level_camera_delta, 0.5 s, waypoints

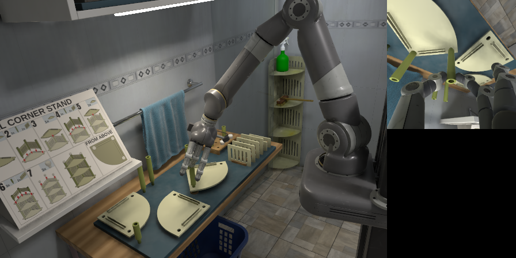R -65 630 1079, -43 90 2, -5 0 -100, 17, tips 0 -22 175, 30 99 175, 0 18 177, -30 95 176. Base. Camera 802, -4 42 91, 100 9 0

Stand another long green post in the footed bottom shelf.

R500505500500500500485t500506498i500500500m500493498r500500500 B500500500
